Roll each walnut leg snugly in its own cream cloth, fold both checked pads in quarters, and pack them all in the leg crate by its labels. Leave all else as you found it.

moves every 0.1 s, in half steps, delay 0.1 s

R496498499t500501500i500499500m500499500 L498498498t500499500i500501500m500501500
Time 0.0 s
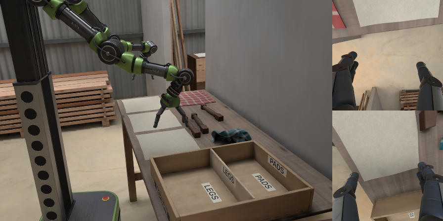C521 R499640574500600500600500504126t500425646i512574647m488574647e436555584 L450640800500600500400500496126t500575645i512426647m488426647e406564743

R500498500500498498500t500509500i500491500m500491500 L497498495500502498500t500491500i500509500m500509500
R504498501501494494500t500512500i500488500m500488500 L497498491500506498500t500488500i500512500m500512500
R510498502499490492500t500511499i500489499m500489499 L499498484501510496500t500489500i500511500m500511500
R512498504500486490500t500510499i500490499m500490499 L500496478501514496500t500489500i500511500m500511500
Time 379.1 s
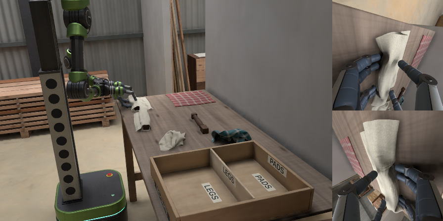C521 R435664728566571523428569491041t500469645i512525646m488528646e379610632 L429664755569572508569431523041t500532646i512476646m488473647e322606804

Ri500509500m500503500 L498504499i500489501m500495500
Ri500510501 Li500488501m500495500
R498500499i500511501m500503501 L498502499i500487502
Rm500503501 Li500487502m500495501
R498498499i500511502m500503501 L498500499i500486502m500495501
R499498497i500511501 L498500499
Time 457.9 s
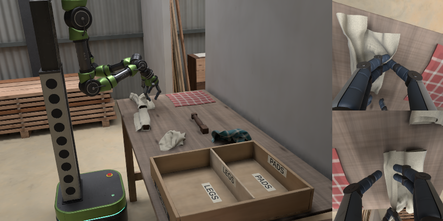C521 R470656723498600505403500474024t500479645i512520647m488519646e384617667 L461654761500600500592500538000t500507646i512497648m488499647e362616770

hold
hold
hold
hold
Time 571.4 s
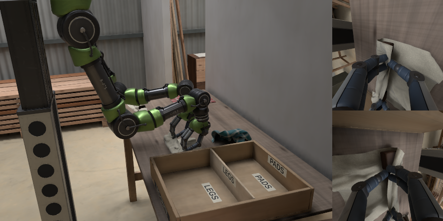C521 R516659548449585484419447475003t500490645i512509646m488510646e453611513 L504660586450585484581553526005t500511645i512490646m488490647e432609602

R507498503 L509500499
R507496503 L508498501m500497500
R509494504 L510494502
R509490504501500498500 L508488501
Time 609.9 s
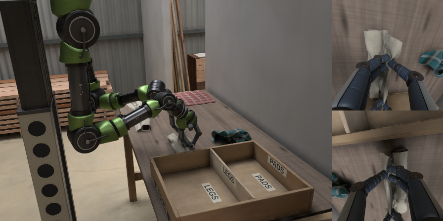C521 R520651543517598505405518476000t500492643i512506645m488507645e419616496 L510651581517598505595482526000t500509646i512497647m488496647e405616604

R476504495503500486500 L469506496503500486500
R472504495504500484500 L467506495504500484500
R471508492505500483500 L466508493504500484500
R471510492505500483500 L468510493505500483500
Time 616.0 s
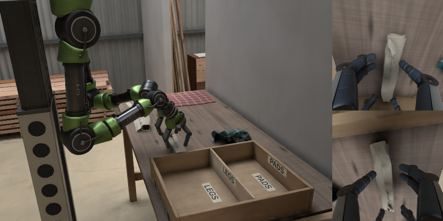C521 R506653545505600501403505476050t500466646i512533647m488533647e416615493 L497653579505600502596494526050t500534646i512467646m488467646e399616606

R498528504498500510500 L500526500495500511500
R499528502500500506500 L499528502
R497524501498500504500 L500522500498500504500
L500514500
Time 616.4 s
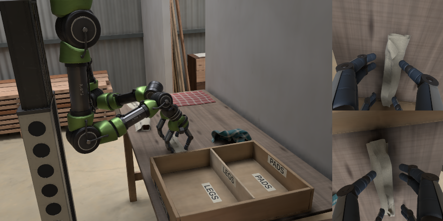C521 R506658546498600500403498476050t500466646i512533647m488533647e419616495 L497657579498600499596503526050t500534646i512467646m488467646e402616605

L498506499
R498502499
hold
hold
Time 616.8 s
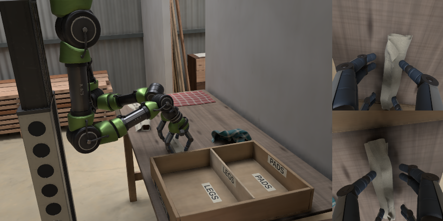C521 R506660546497600499403497476050t500466646i512533647m488533647e420616495 L497659579497600499596504526050t500534646i512467646m488467646e402616605

hold
Rt500505500i500495500m500495500 Lt500495500i500505500m500505500
hold
Rt500505500i500495500m500495500 Lt500495500m500505500
Rt500505500i500495500m500495500 Lt500495500i500505500m500505500
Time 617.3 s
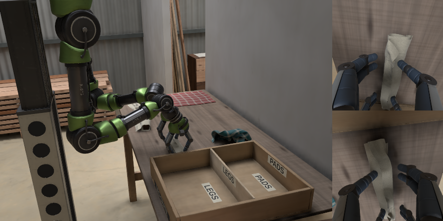C521 R506660546497600499403497476042t500470646i512529647m488529647e420616495 L497659579497600499596503526042t500530646i512471646m488471647e402616605

Rt500505500i500495500m500495500 Lt500495500i500505500m500505500
Rt500505500i500495500m500495500 Lt500495500m500505500
Rt500505500i500495500m500495500 Lt500495500i500504500m500505500
Rt500505500i500495500m500495500 Lt500495500i500504500m500505500
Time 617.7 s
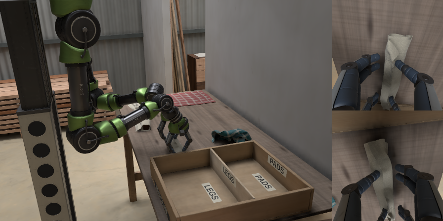C521 R506660546497600499403497476031t500475646i512524647m488524647e420616495 L497659579497600499596503526031t500524646i512475646m488476646e402616605

Rt500505500i500495500m500495500 Lt500495500i500504500m500505500
Rt500505500i500495500m500495500 Lt500495500i500504500m500505500
Rt500506500i500495500m500495500 Lt500495500i500504500m500505500
Rt500506500i500495500m500495500 Lt500495500i500504500m500505500
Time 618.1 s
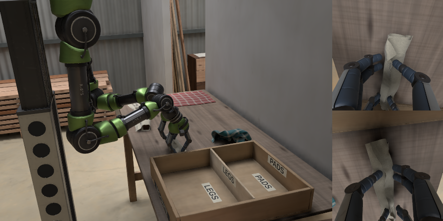C521 R506660546497600499403497476020t500481646i512518647m488518647e420616495 L497659579497600499596503526020t500518646i512480646m488482646e402616605

Rt500506500i500495500m500495500 Lt500495500i500504500m500505500
Rt500506500i500495500m500495500 Lt500495500i500504500m500505500
Rt500506500i500494500m500495500 Lt500495500i500504500m500505500
Rt500506500i500495500m500494500 Lt500495500i500504500m500505500
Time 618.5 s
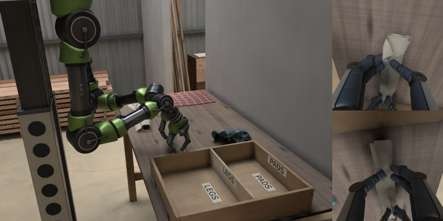C521 R506660546497600499403497476008t500487646i512513647m488512647e420616495 L497659579497600499596503526009t500513646i512485646m488488647e402616605

Rt500507499i500494499m500494499 Lt500495500i500504500m500505500
Rt500503499i500492499m500494500 Lt500494500i500504500m500505500
Rm500495500 Lt500494500i500505500m500505500
Ri500498499m500495500 Lt500494500i500505500m500505500
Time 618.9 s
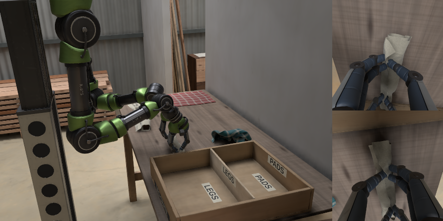C521 R506659546497600499403497476000t500491646i512510648m488506647e420616495 L497659579497600499596503526000t500506646i512489646m488493647e402616605

Rt500503499i500497498m500499499 Li500505500m500506499
Rt500507497i500494497m500497498 Li500505500
Rt500509496i500492497m500495497 Lt500497499i500506500
Li500507499
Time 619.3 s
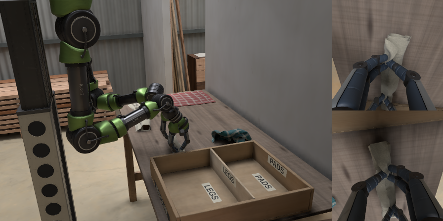C521 R506659546497600499403497476000t500492646i512509647m488505647e420616495 L497659579497600499596503526000t500506647i512492648m488494648e402616605

Lt500494497i500503498m500504498
Lt500491496i500505497m500507497
Lt500488494i500507496m500509496
hold
Lt500489495
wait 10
L498500499
hold
hold
hold
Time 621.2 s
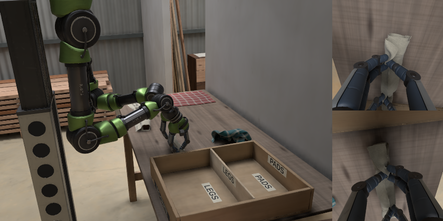C521 R506659546497600499403497476000t500492645i512507646m488505646e420616495 L497659579497600499596503526000t500505647i512493647m488495648e402616605

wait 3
R498498499501500498500 L497498501501500498500
R496496498502500494500 L496496500502500494500
R494494500503500488500 L494496500502500490500
R490492498504500484500 L490494498504500484500
R486492498506500481500 L486494497506500481500
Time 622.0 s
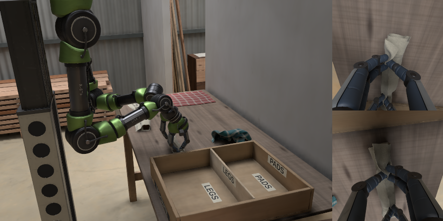C521 R506659546499600500403499476000t500492645i512505646m488505646e418616494 L497659579499600500596501526000t500505647i512493647m488495648e401616605

R484492498507500477500 L484494496505500476500
R484496498506498474500 L483496495506500474500
R482498497507498473500 L483498495507500473500
R482502497507500473500 L483502495507500473500
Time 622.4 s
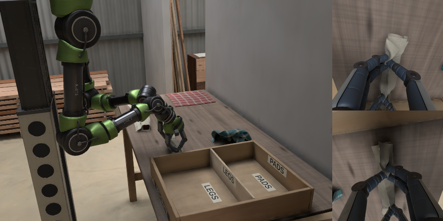C521 R504658546512599503404512476000t500492645i512505646m488505646e412614489 L495658578512599503596488526000t500505647i512493647m488495648e394616608

R483502495507500473500 L483502495507502473500
R483502495507500473500 L483504495507502473500
R483504495507500473500 L482504497508500471500
R483506495508500471500 L482506497507500473500
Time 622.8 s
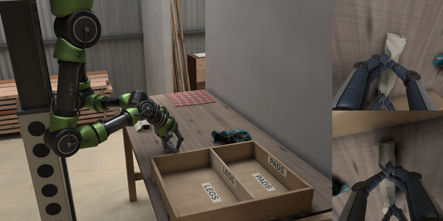C521 R502658545527596507407528477000t500492645i512505646m488505646e405612481 L493658578527596507593472525000t500505647i512493647m488495648e387615612

R483508495507500473500 L483506495507500473500
R483510495507500473500 L483510495507500473500
R482512497507500473500 L483512495509500473500
R484516498507500473500 L484514496509500473500
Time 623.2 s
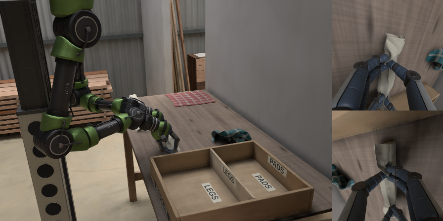C521 R500659544542590510413543478000t500492645i512505646m488505646e401609474 L491659577542590511587457524000t500505647i512493647m488495648e382614617

R484518496507500473500 L486518497509500473500
R486522497505500476500 L488518497506500474500
R490524498506500479500 L490518498505500478500
R494526498504498484500 L492516499504500484500
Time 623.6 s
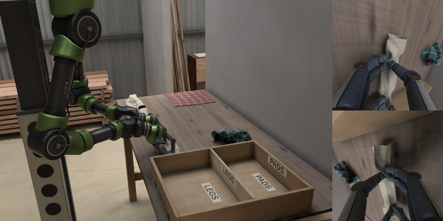C521 R498661544556582514421558480000t500491645i512502644m488504646e401606467 L489662576555582515579443521000t500505647i512493647m488495648e381613621

R496524498505498489500 L496512498503500488500
R500522500 L500508500
Ri500502502
hold
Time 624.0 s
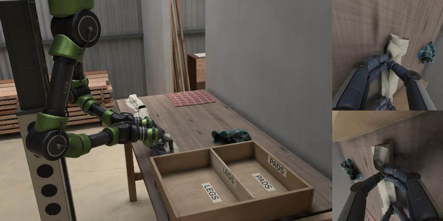C521 R496662544563576516426565481000t500490646i512500643m488503646e401605464 L487664576562577517574436520000t500505647i512493647m488495648e381613623

hold
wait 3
L506502502
L507504503
hold
